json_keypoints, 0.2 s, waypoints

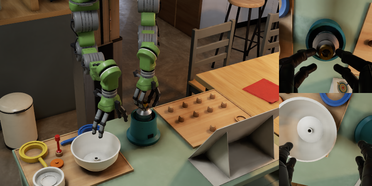R 493 -369 184, 0 0 -100, -14 99 0, 126, tips 18 -74 147, 18 74 147, -18 74 147, -18 -74 147. L 478 -156 189, 0 0 -100, 5 100 0, 37, tips 19 27 147, 18 -26 147, -18 -26 146, -18 26 146. Base. Camera 1540 -1131 1144, -64 56 -53, 65 76 2
{"right": {"points": [492.7, -369.0, 303.5, 503.4, -440.9, 183.3, 482.4, -296.4, 183.7], "thumb": [18.4, -73.9, 146.7], "index": [18.4, 73.7, 146.7], "middle": [-18.4, 73.7, 146.7], "ring": [-18.4, -73.7, 146.7]}, "left": {"points": [478.3, -156.7, 309.3, 479.8, -127.7, 189.4, 477.1, -185.0, 189.3], "thumb": [18.7, 27.0, 146.7], "index": [18.4, -26.4, 146.8], "middle": [-18.4, -25.9, 146.3], "ring": [-18.4, 25.8, 146.3]}, "base": [0.0, 0.0, 0.000]}

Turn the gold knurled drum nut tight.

{"right": {"points": [493.0, -368.2, 304.1, 503.3, -440.6, 184.2, 483.3, -295.9, 184.0], "ring": [-18.4, -73.6, 146.7]}, "left": {"points": [476.3, -148.4, 308.9, 464.2, -121.9, 189.0, 488.2, -174.0, 188.8], "thumb": [18.8, 28.5, 146.0], "index": [18.4, -27.2, 146.6], "middle": [-18.4, -24.9, 145.8], "ring": [-18.4, 24.7, 145.8]}, "base": [0.0, 0.7, 0.001]}
